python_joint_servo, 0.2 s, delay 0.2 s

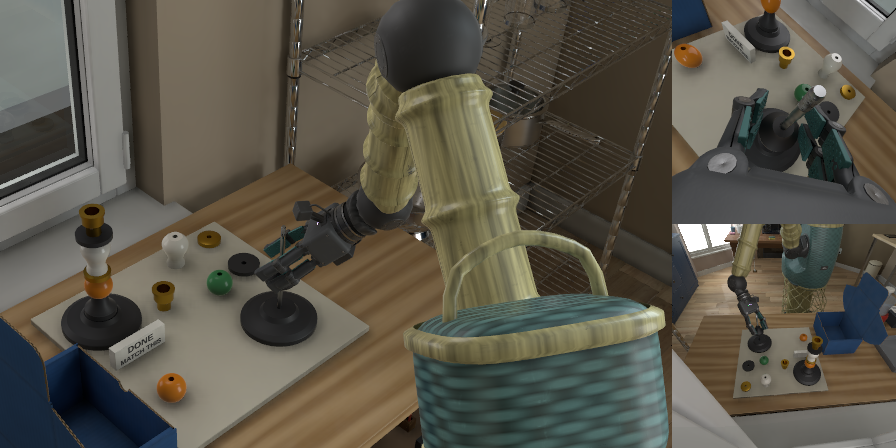R joints 146 20 -43 114 89 -49 40, 647 -597 133, 66 24 -71, 35 -94 0, 51. Torso joints 506. Camera -18 499 1191, 37 -71 -60, -86 -50 7
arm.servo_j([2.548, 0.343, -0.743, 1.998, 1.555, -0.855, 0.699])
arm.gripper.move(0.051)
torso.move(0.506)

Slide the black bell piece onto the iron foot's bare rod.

arm.servo_j([2.481, 0.412, -0.693, 1.990, 1.632, -0.828, 0.584])
arm.gripper.move(0.041)
